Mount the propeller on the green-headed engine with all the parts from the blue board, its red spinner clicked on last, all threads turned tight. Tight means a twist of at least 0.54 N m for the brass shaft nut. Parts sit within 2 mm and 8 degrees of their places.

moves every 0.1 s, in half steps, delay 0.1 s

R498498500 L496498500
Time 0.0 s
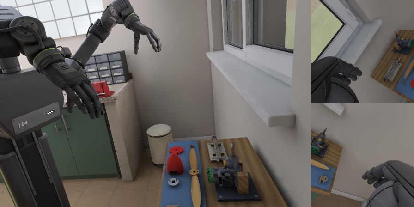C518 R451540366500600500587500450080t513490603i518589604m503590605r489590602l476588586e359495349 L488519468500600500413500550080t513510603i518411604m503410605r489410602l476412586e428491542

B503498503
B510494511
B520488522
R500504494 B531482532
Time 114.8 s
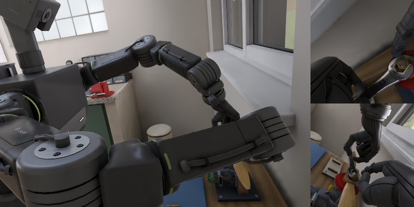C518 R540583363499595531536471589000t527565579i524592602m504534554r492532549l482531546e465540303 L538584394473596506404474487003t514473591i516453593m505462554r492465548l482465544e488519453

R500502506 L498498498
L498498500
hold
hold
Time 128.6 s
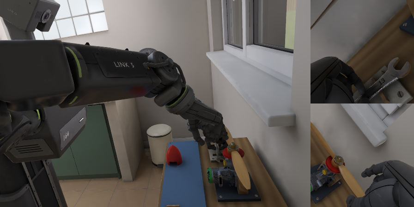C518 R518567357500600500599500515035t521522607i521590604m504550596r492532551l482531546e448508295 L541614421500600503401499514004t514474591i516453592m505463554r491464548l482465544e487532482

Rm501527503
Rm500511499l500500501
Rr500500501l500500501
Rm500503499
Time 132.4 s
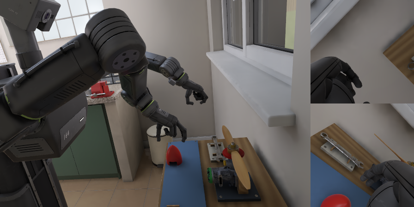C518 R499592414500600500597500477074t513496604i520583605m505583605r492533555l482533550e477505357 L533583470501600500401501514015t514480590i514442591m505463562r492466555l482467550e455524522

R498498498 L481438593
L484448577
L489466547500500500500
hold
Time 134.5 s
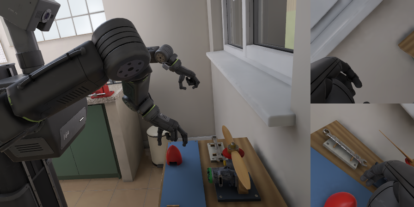C518 R499597415500600500597500476074t513496604i520583605m505583605r492533555l482533550e479510357 L529572487500600500401500515015t514480590i514442591m505463562r492466555l482467550e441527530

R498562500e520574497
R496548498e512554501
R496536498e508542498
Re504526498
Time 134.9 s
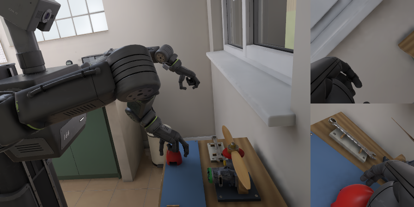C518 R499608415500600500597500476074t513496604i520583605m505583605r492533555l482533550e483522357 L529572487500600500401500515015t514480590i514442591m505463562r492466555l482467550e441527530

R498508498
hold
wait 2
Rt500505500i500493500m500495500
hold
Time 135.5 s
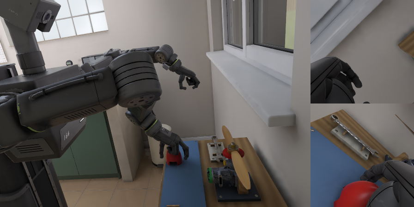C518 R499609415500600500597500476074t513496604i520583605m505583605r492533555l482533550e483525357 L529572487500600500401500515015t514480590i514442591m505463562r492466555l482467550e441528530

Rt500505500i500493500m500495500
Rt500505500i500493500m500495500
Rt500505500i500493500m500495500
Rt500505500i500494500m500495500
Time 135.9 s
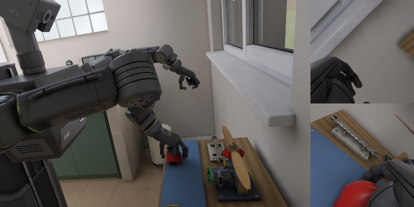C518 R499609415500600500597500476061t513502605i520574605m505577605r492533555l482533550e483525357 L529572487500600500401500515015t514480590i514442591m505463562r492466555l482467550e441528530

Rt500505500i500494500m500495500
Rt499500500i500499500m500495500
Rt500499500m500495500
Rm500495500
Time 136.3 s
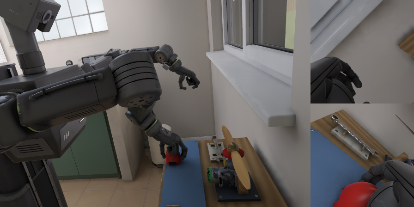C518 R499609415500600500597500476052t513505604i520569605m505571605r492533555l482533550e483525357 L529572487500600500401500515015t514480590i514442591m505463562r492466555l482467550e441528530

Rt500501500m501500500
Rt500509500i500496500m500498499l500500499
Rt500516499i499493500m500496499r500500498l500500498
Rt501519499i499492500m500492499
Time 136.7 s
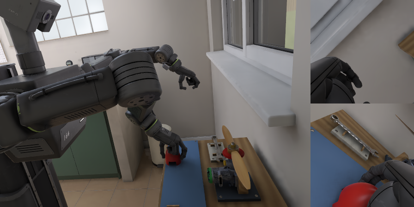C518 R499609415500600500597500476052t513505604i520569605m505569605r492533555l482533550e483525357 L529572487500600500401500515015t514480590i514442591m505463562r492466555l482467550e441528530

R498496498t501517499i499492500m500492499r500500497l501500498
R498490498t501518498i499490499m500490498l501500498
R498478498r500500498
R498464498r500500498l500500498e492458506
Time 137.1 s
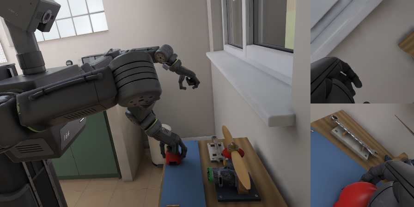C518 R499609415500600500597500476049t512507605i520569605m505569605r492533553l483533548e483525357 L529572487500600500401500515015t514480590i514442591m505463562r492466555l482467550e441528530

R498460498e490450507
Rm500491498r500500498l500500498e491460510
R498486500
hold
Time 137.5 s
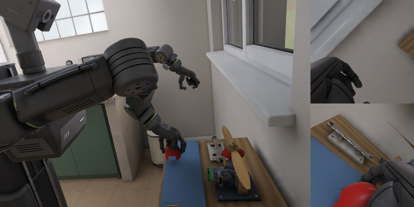C518 R499603415500600500597500476049t512507604i520568605m505568605r492533550l482533546e482518357 L529572487500600500401500515015t514480590i514442591m505463562r492466555l482467550e441527530

Rt502518498r500501498l500501498
hold
R498496496
R511482485e492474492
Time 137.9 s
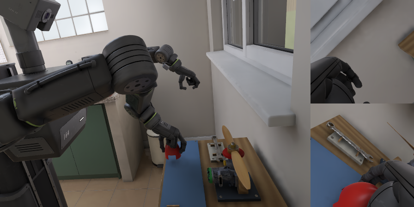C518 R499603415500600500597500476049t513507604i520568605m505568605r492534548l482534543e482518358 L529572487500600500401500515015t514480590i514442591m505463562r492466555l482467550e441527530

R528464467500498500500r500501499l500501499e485452477
R549444451e481442453
R559432439500498498500
R566424433500498498500e481464415
